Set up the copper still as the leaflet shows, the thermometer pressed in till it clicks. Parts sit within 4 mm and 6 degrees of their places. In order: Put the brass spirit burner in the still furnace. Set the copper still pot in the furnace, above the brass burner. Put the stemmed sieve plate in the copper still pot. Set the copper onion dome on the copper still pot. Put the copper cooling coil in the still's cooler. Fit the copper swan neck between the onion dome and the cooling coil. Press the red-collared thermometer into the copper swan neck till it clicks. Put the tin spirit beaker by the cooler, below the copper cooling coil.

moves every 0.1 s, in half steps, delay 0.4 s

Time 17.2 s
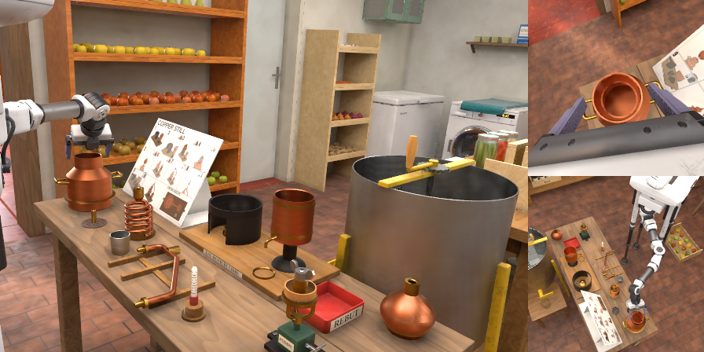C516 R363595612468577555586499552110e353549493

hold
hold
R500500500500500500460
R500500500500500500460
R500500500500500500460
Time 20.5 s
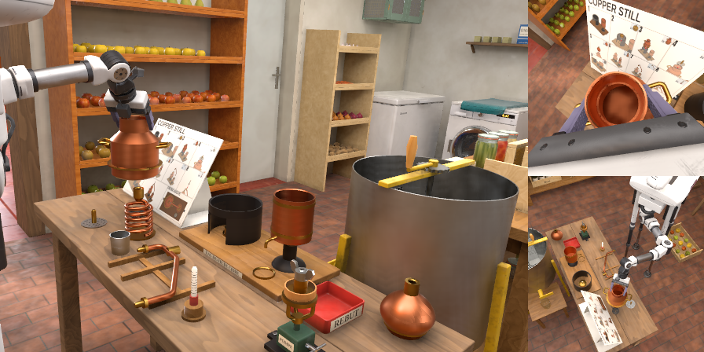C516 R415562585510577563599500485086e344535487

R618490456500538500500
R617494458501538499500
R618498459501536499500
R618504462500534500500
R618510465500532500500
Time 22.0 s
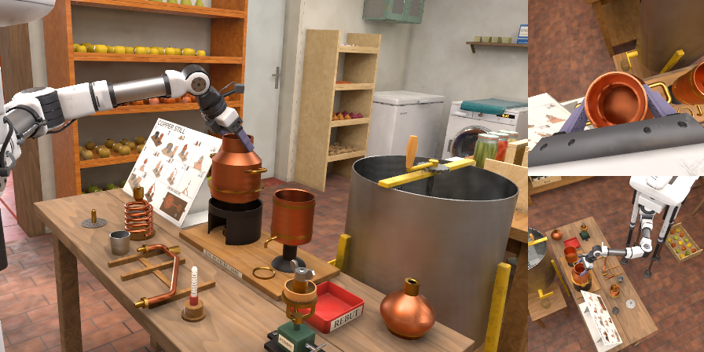C516 R490568560551577538560499420086e379541501

hold
hold
R499492499
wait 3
R497508497e499514501
R497522497e496520501
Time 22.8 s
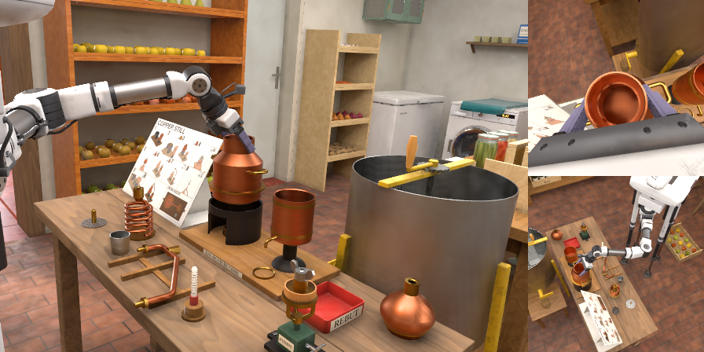C516 R491568560551577538560499420086e379541501

R497532497
R499530499
R497530497
R499528499
R500526497
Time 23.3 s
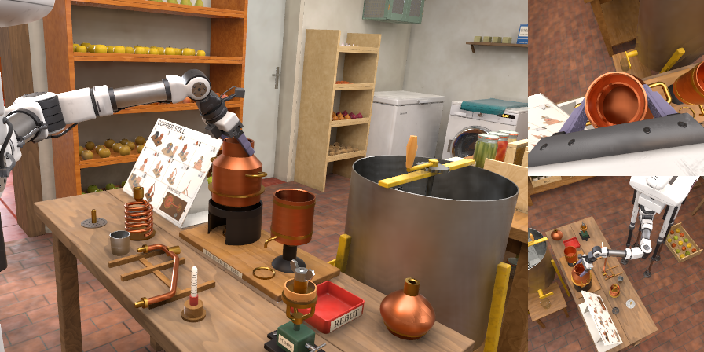C516 R490571560551577538560499420086e379543501

R500520497
R499510496
R499500499
hold
hold
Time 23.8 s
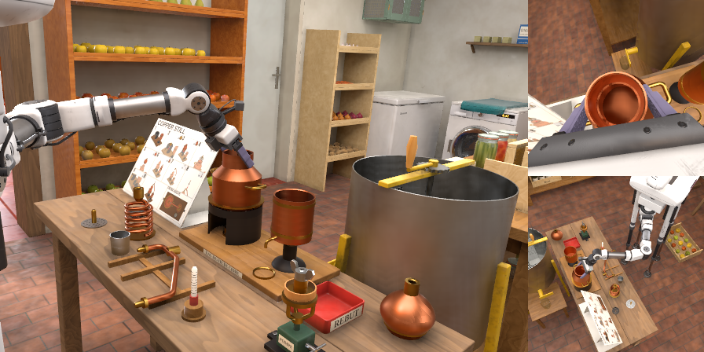C516 R490579560552577538560499420086e378548501

R499496499
R499500499500500500524
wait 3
R500502500
hold
R499498499
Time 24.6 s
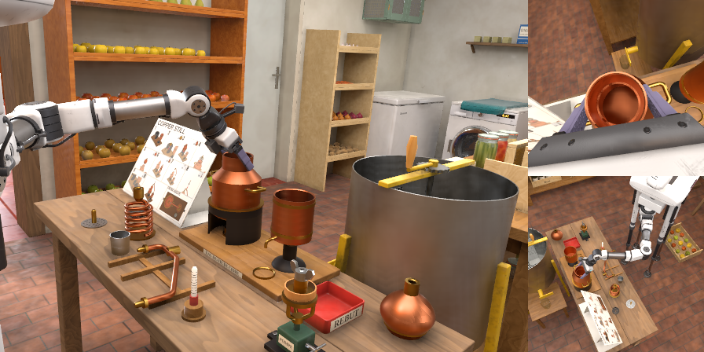C516 R490580560551577538560500420097e378548501

R491478494
R482456490
R462438488500496500500
R442436491500492500460
R417452502500486500460
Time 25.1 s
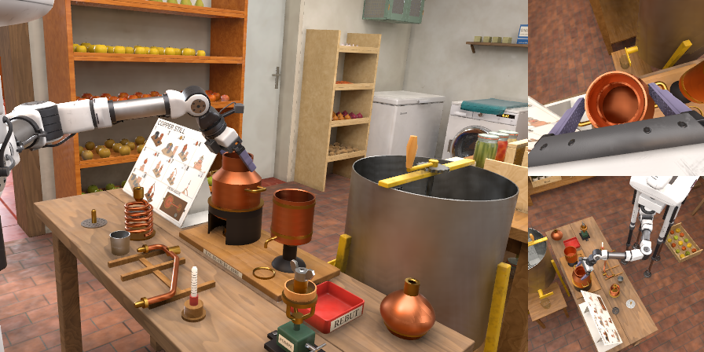C516 R490580560551577538560500420110e378548501

R395476512500482500460
R383500519500480500500
R381512518500478500500
R383524514499474501460
R383530511499472501472
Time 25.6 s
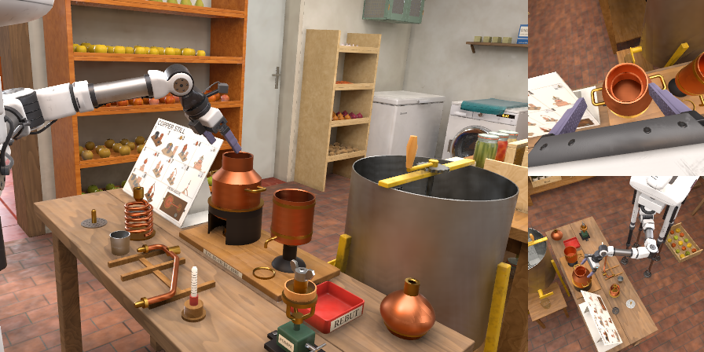C516 R476567559549577542565500424110e368542499

R384536510500472500500
R384538510500472500500
R387544507500470500500
R390548504499470501500
R391552502500470500500
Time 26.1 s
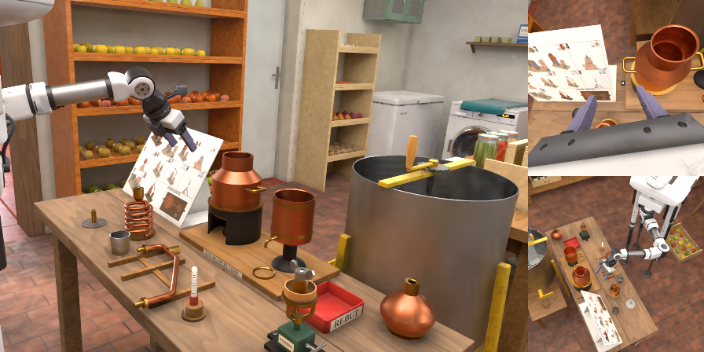C516 R447572563539577551580500440070e348543491

R391556500500470500500
R394560500500470500500
R397564497499470501500
R401568498499472501500
R404574498500474500500
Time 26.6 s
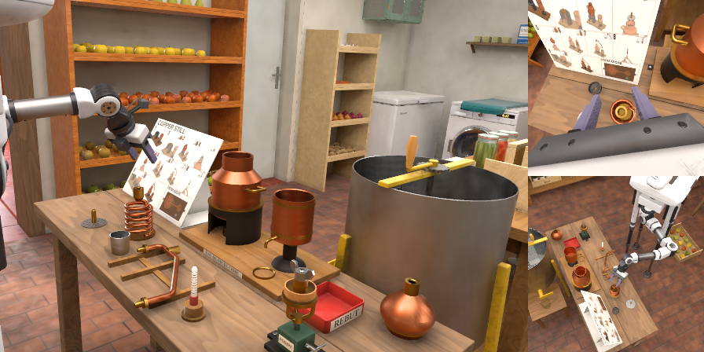C516 R419583564525577559592499462055e331549479

R409580501500474500500
R417584505500476500500
R431586513500480500500
R445584519500482500500
R468568522500486500500
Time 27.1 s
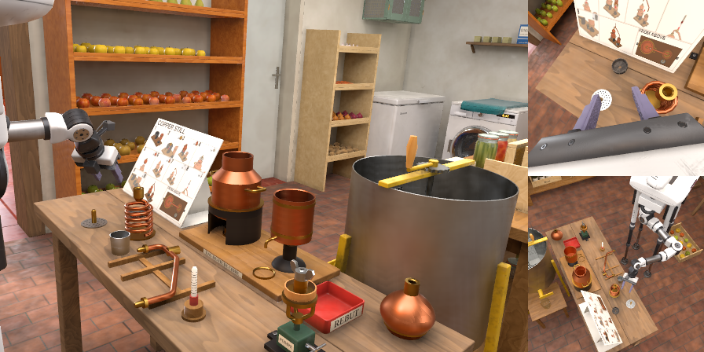C516 R394600564510577563599499485055e321557468

R482548519
R494524511499496501500
hold
hold
hold
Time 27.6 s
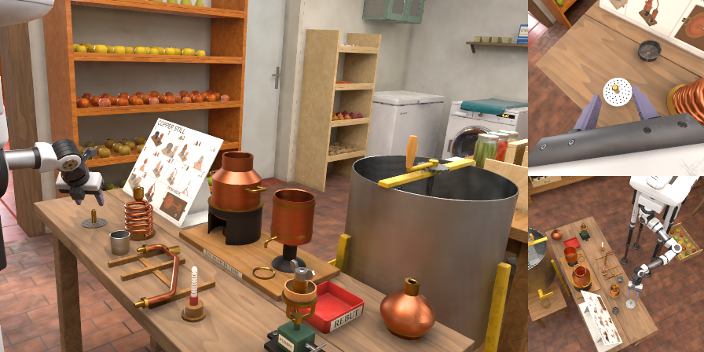C516 R379621569500577564600499501055e319570463

R499514510
R499528518
R499538524
R500534523501500499500
R499530518
R500526514
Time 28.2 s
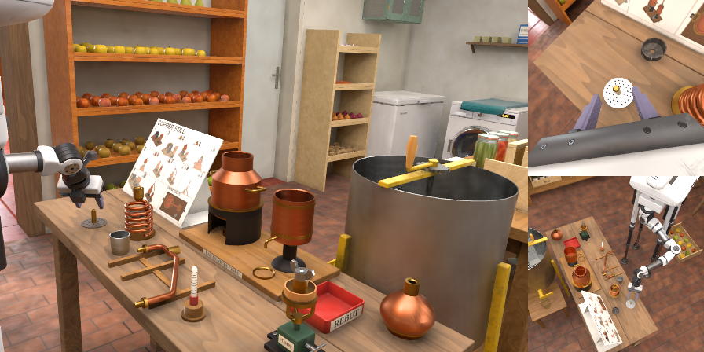C516 R379622570499577564600499502055e320571464

R500516508
hold
hold
R500498500500500500460
R500500500500500500460
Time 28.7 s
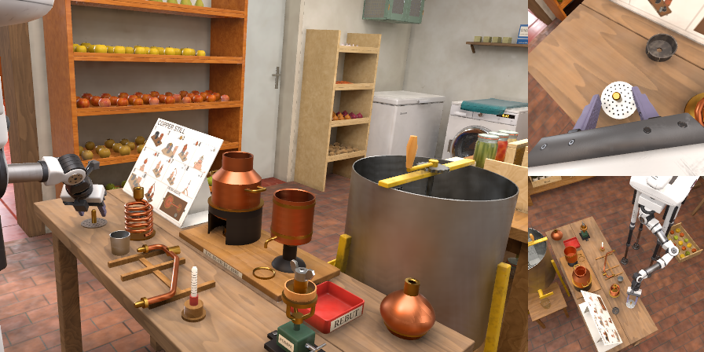C516 R379631575500577564600499502055e324576466

R500500500500500500460
R500500500
R500500500500500500460
hold
hold
hold
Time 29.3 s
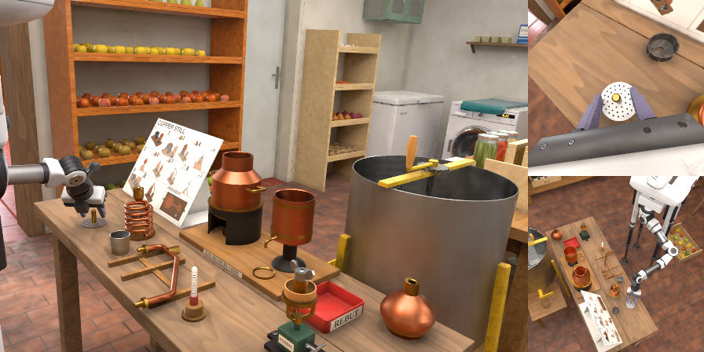C516 R379631575500577564600499502041e324576467

R500500500
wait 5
R501502501
hold
hold
hold
R504476501
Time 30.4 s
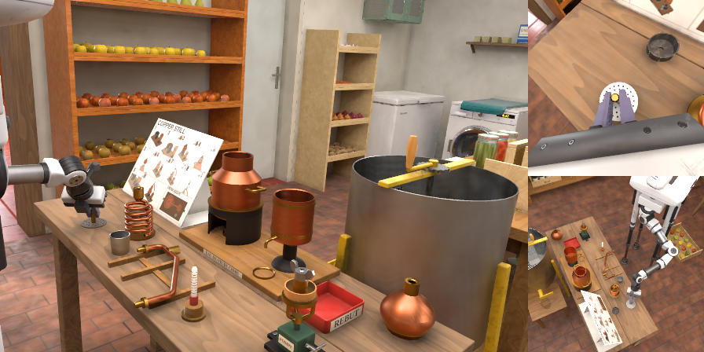C516 R379631575499577564600499502013e324576467

R513448501500502500500
R531418505500506500500
R551408508500508500500
R568404511500510500500e519444538
R576410508500512500500
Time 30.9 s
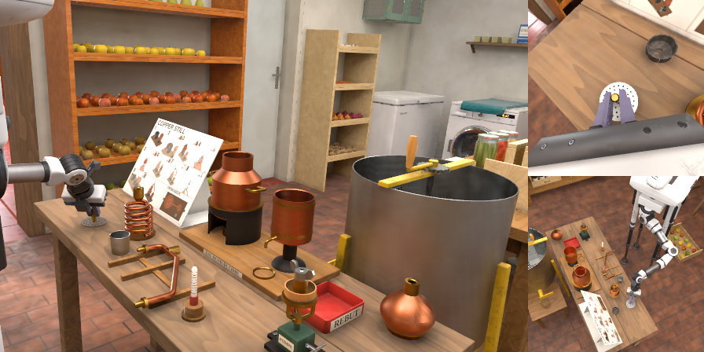C516 R380629575500577564600499502013e324575467

R581414506500514500500
R585418505500514500500
R589420503500514500500
R592422501500514500500
R593426499500516500500
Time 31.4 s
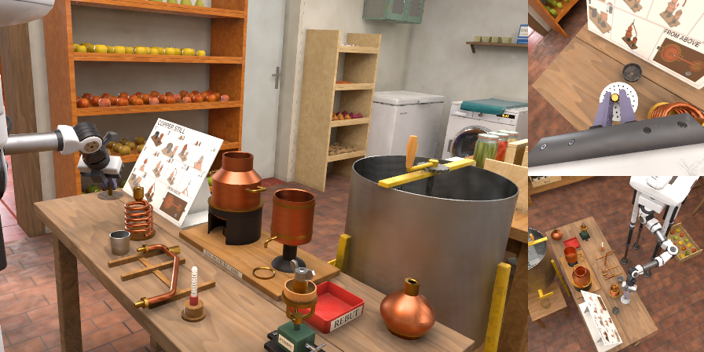C516 R394607577505577563600499494013e327563474

R595430495500516500500
R596434493500516500500
R600436492501516499500
R603440489501516499500
R603442486500516500500
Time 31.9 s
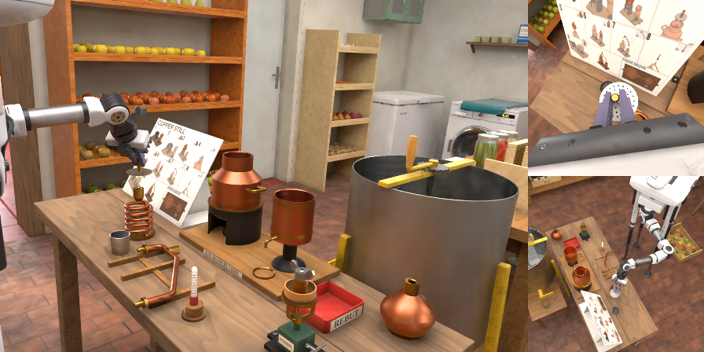C516 R417587577513577562598499481013e337553484

R604446482500514500500
R606450481500514500500
R609458478501514499500
R609462475500514500500
R611468469500514500500
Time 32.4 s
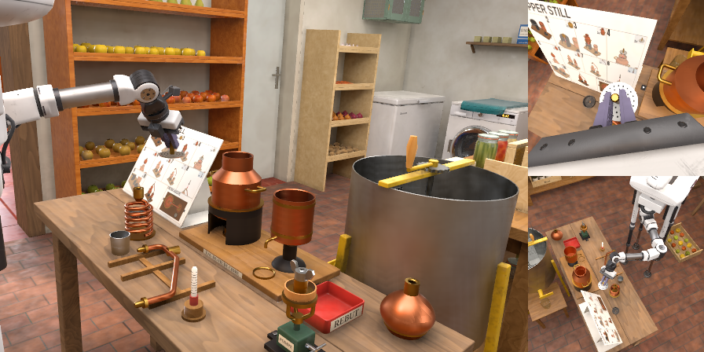C516 R445571573522577560594499467013e355543494

R610474468500512500500
R604486465501510499500
R596496465501508499500
R573506471500508500500
R549510478
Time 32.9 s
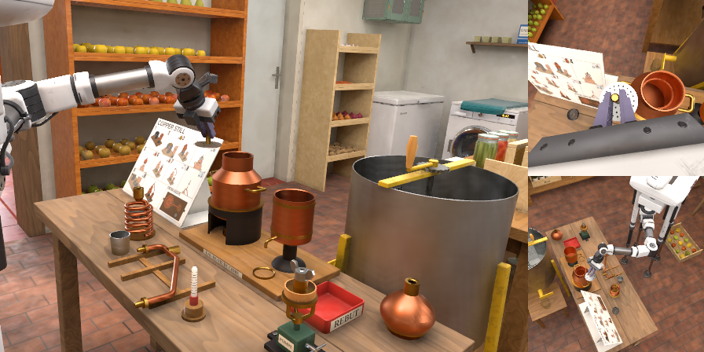C516 R470562567528577557590499457013e370538498

R521508490500502500500
hold
R500500500
hold
hold
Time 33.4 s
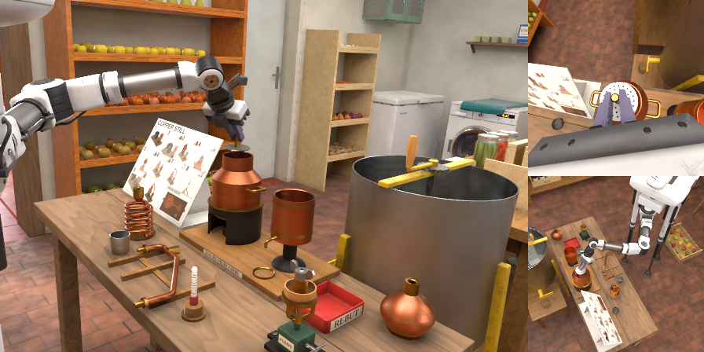C516 R488563560531577555588499452013e385536501

R500514500
R500528500
R500538500
R500536500
R500536497
R500536497
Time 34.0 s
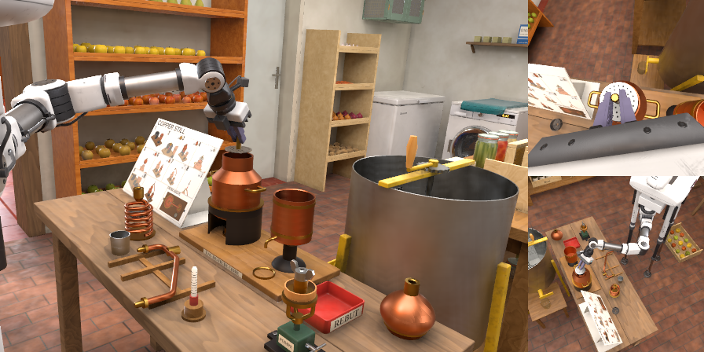C516 R489564560532577555588499452013e385537501

R500534500
R500528500
R500516500
hold
R500502500499500501500
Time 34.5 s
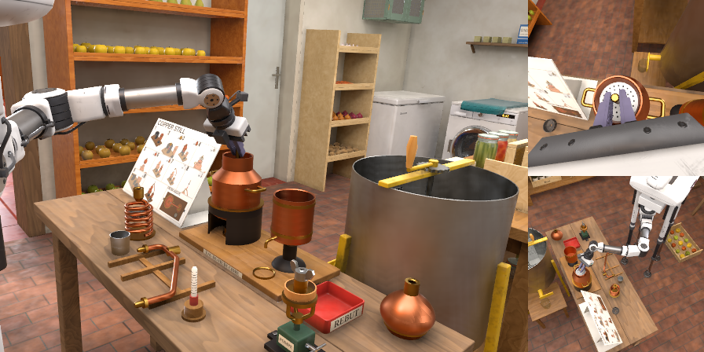C516 R489574560532577555588499452013e384542501

hold
hold
R500502500500500500521
hold
hold
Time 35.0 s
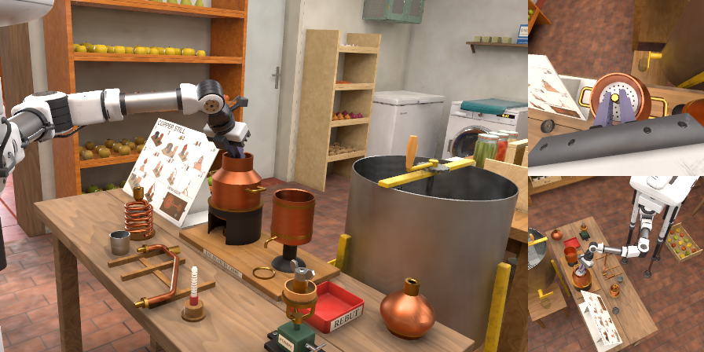C516 R489576560531577555587499452013e384543501

hold
R500502500
hold
R499488496
R494466492
R504450473500502500500
R525448452500506500500
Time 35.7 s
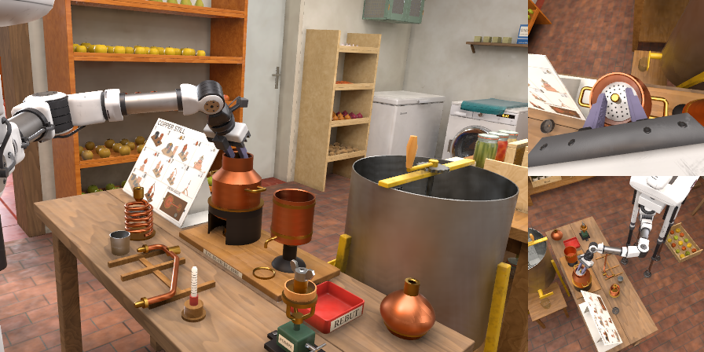C516 R489577560531577555588499452034e384543501

R550466429500512500536
R569486416500516500500
R578504412500518500500
R581512412500518500500
R581516412500520500500
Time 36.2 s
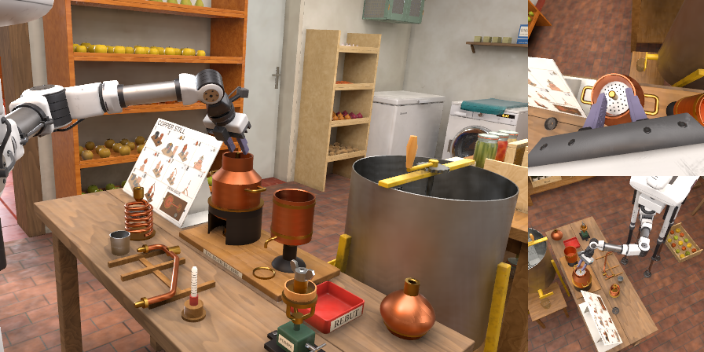C516 R490569554532577555587499450034e384539501

R581518412500522500500
R580520413499522501500
R580524413499522501500
R580526413499524499500
R581528412500526497500
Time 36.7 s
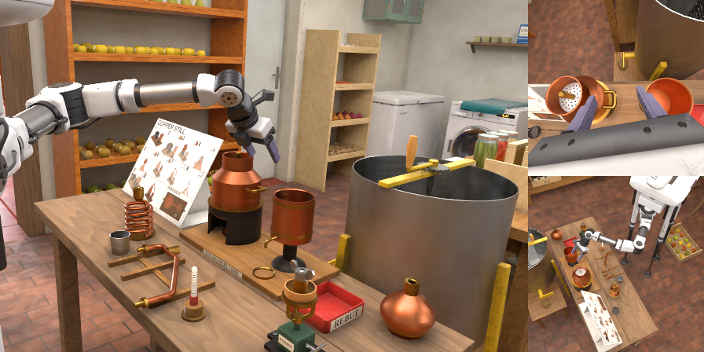C516 R508569533540577549578499438070e395538501

R580528413500526500500
R580530413500526500500
R578532414500524500500
R577536416500524500500
R578536414500524500500
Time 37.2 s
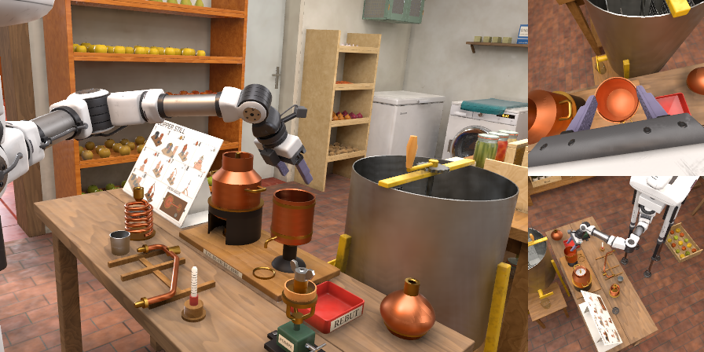C516 R528574511549577540564499423070e410540499

R578540417499524499500
R578540417500524497500
R577542419501522499500
R576546417500522500500
R576548420500520500500
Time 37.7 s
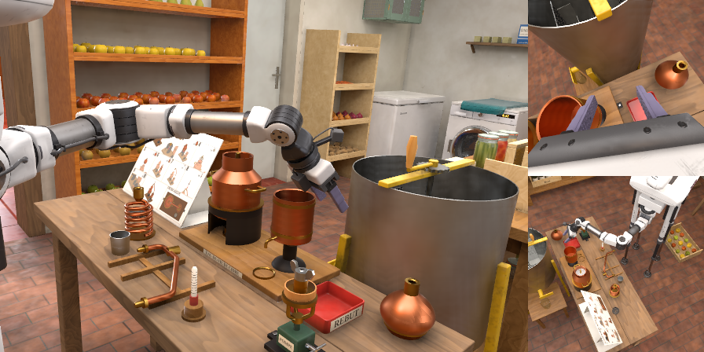C516 R548583489556578529547500412070e427545494

R574550427499518499500
R571550433499516499500
R559546449500512500500
R542538466501508499500
R525524483501504499500
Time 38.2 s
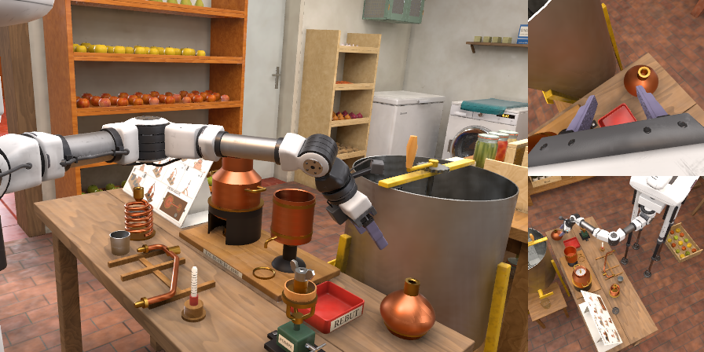C516 R567594469561578518529499404070e444551485

hold
hold
hold
R508514500
R517528503
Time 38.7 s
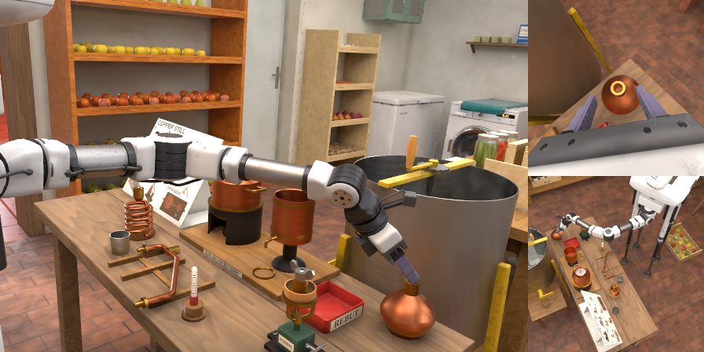C516 R580604457562577512520499402070e456557474

R523538503
R520536505
R517532503
R514526506
R510514501
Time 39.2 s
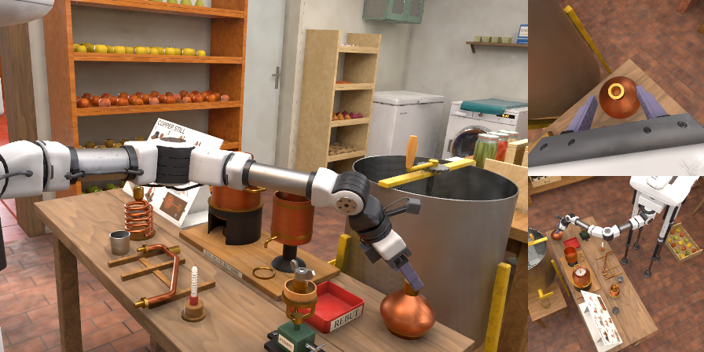C516 R582608457562577512520499402070e457558473

hold
hold
R499500501500500500460
R500500500500500500460
R500500500500500500460
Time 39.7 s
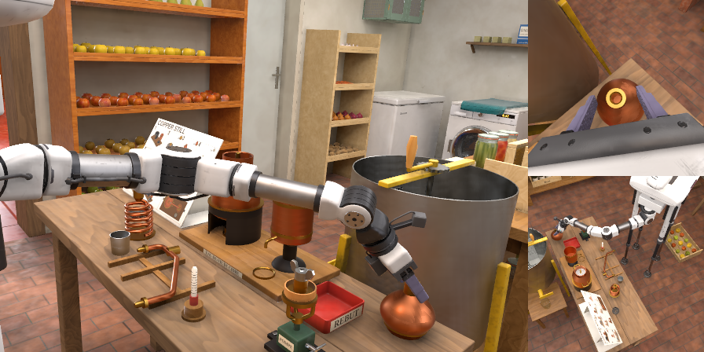C516 R586614458562577512520499402070e461562468

R500500500500500500460
R500500500500500500460
R500500500500500500466
hold
hold
hold
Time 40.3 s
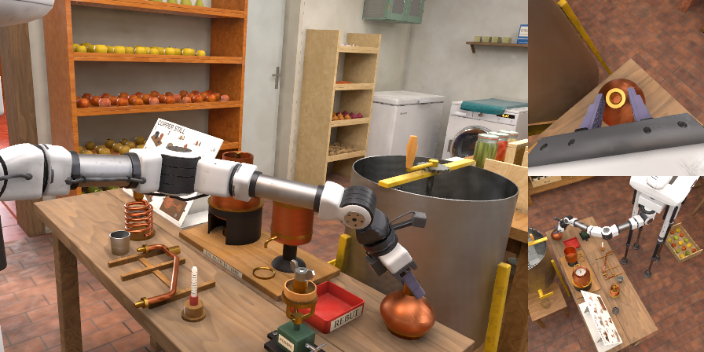C516 R586614458562577512520499402034e461562468

hold
R499472501
R497440506500498500500
R489404514500492500500
R478390523500488500500
R466388537500486500500
R455394549500484500500
R444404560501482499500
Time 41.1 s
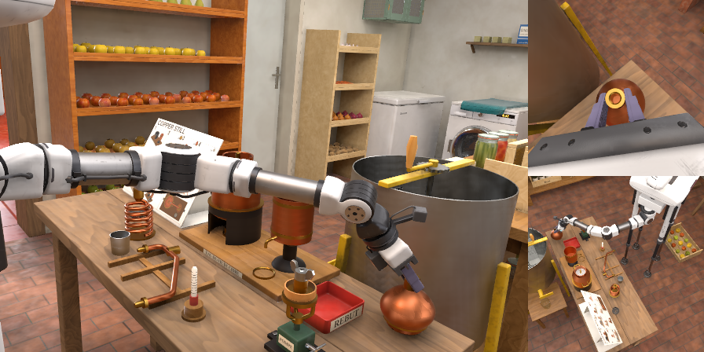C516 R586609458562577512520499402029e460559469

R438414566501482499500
R433424571500482500500
R430428574500480500500
R426434578500478500500
R424438580500478500500
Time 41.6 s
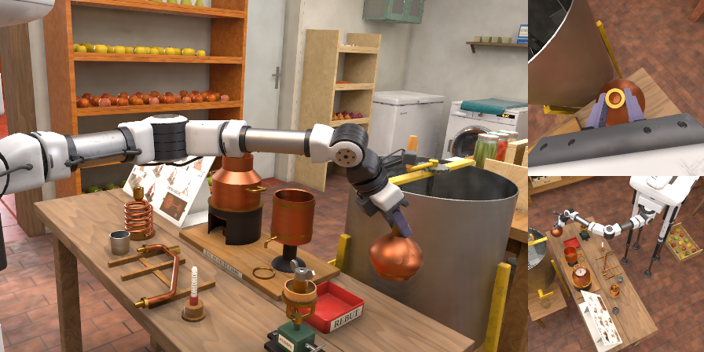C516 R577583468560577520532499405029e453546477

R422444583500480500500
R420448584500478500500
R417452584500478500500
R419454583500478500500
R417456584500478500500
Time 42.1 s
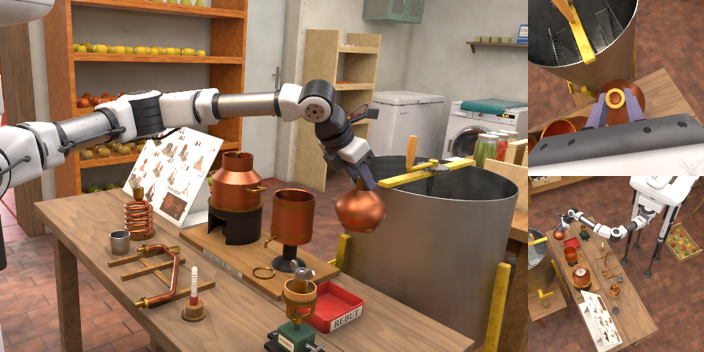C516 R559566486556577530548499412029e439536487

R419460586500478500500
R416462586500478500500
R416464586500478500500
R415466587501480499500
R415466587501480499500
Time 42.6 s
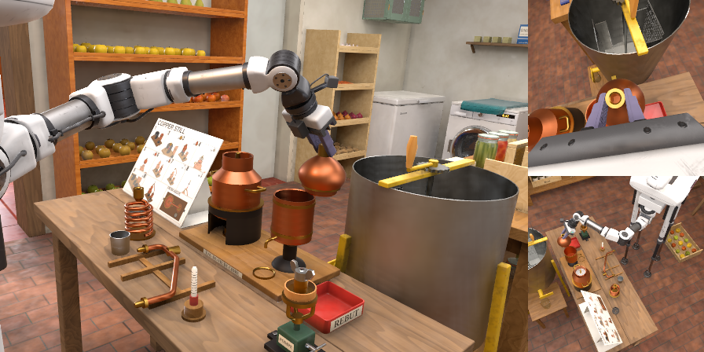C516 R539555507549577540563499423029e422530494

R413470586500480500500
R413474586500480500500
R415478587500482500500
R415482587500484500500
R417490584500486500500
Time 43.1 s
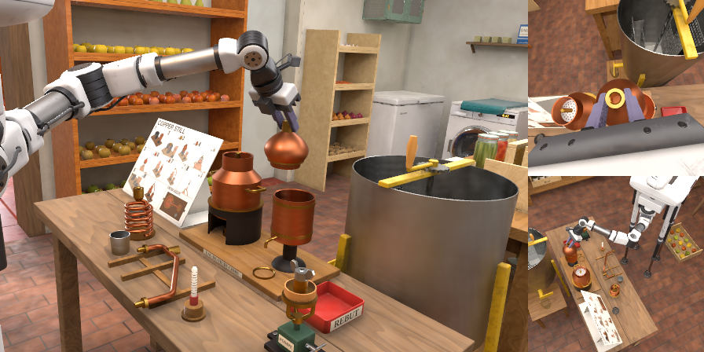C516 R516545531541577549577499437029e404525498

R423500576501488501500
R443514556501490501500
R465520536501494499500
R485516516
R494506506500498500500
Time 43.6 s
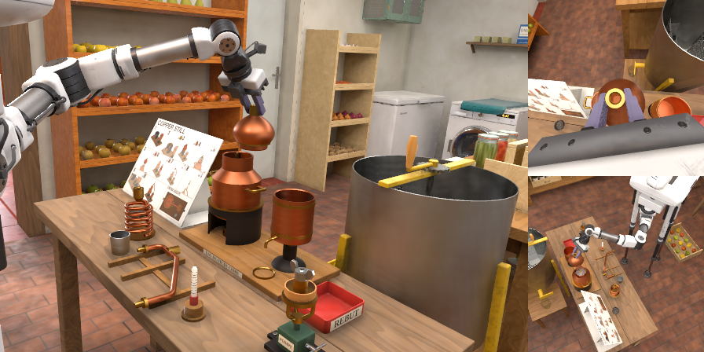C516 R497541551534577553585499447029e393525498

hold
hold
hold
R499510499
R499522499
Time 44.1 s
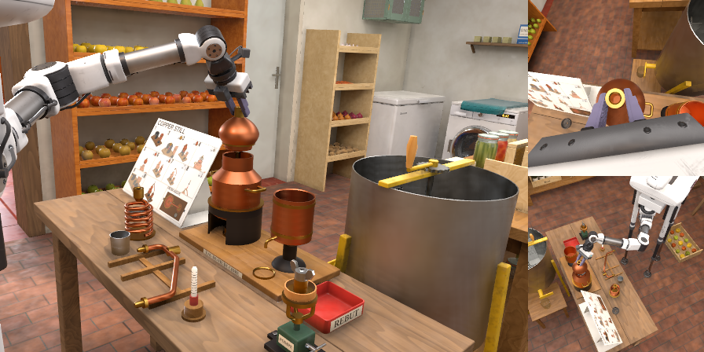C516 R489545560531577555587499452029e388527499

R500532500
R501530499
R501528499
R499522499
R499512499
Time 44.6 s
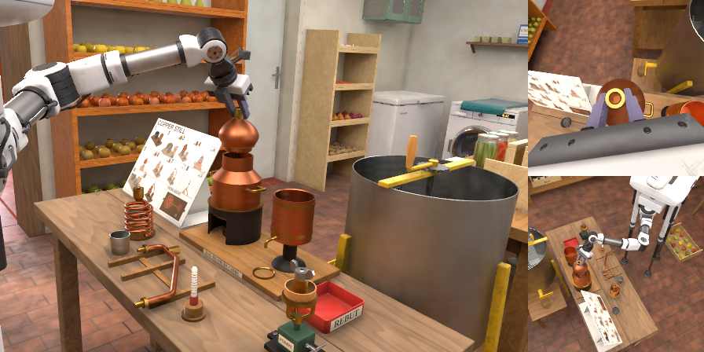C516 R489547560531577556588499452029e388528499

hold
hold
hold
R500502500500502500527
hold
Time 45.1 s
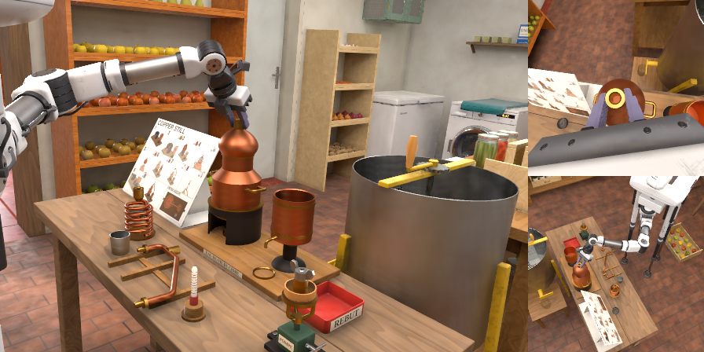C516 R489553560531577556588499452029e387531500

hold
hold
hold
hold
R497488494
R491466486
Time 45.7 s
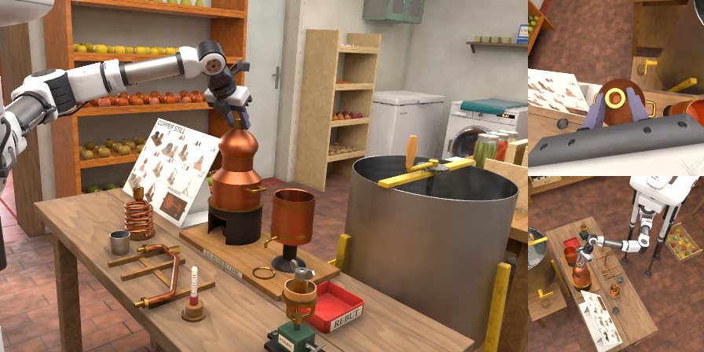C516 R489553559532577555587499451052e386531500

R470466471500496500514
R437492458500492500500e436502494
R412532456497490500500e412522492
R403556464497488500500
R402568471496486501500
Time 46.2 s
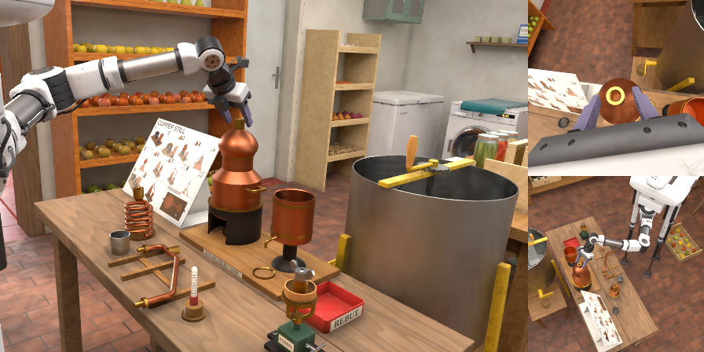C516 R488549558532577555587499451056e386530499

R402574477496486501500
R402576485496484501500
R402578491496484501500
R402578497496484501500
R402576502496484501500
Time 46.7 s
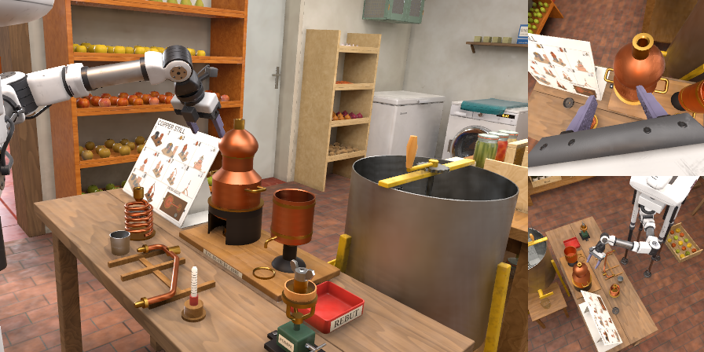C516 R466559549526578557592499460070e366534497

R402576508496484501500
R403576514496484501500
R407574518496486501500
R413570523497488503500
R427558523499490501500
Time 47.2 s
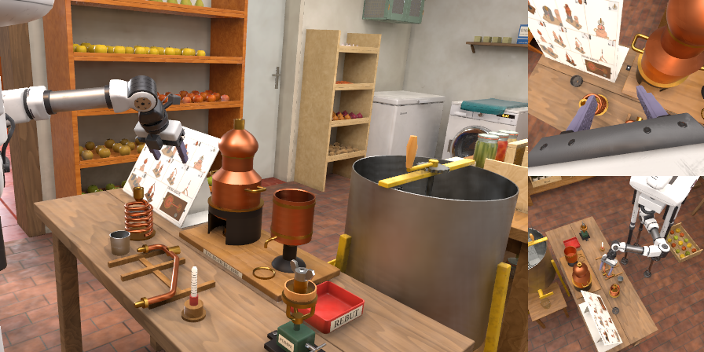C516 R441578548518580558596498473070e346543490

R445542519
R468524513500496500500
R486510506
hold
hold
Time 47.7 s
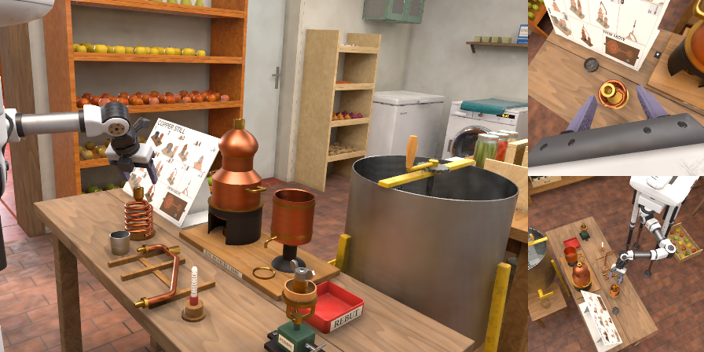C516 R420595553511581557599499483070e333553481

hold
R503514508
R503530517
R503540523
R502538521
R502532518
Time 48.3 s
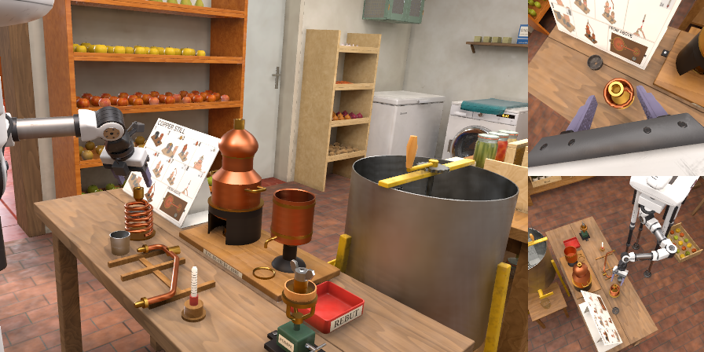C516 R418598555510581558599499484070e331555479

R502526513
R503516508
hold
hold
R499500499500500500460
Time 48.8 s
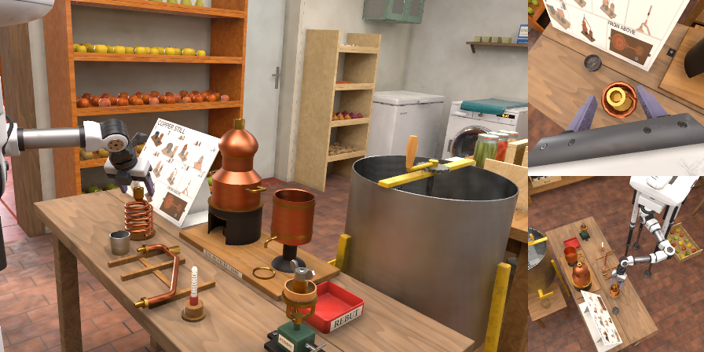C516 R418606559510581558599499485070e333559480

R499500499499500501460
R500500500499500501460
hold
R500500500500500500460
R500500500501500499460
hold
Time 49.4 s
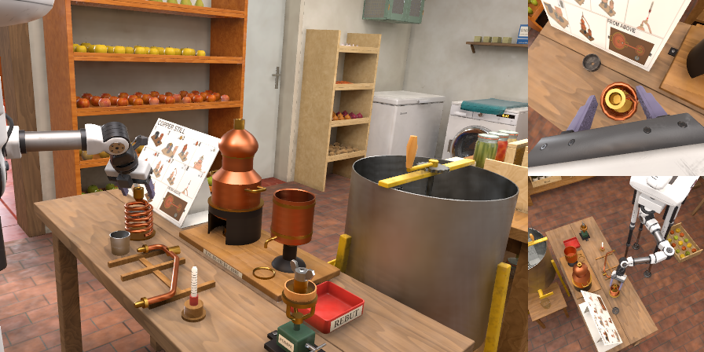C516 R418607560510581557599499484062e334560481

hold
hold
R500500500
hold
hold
R507476496
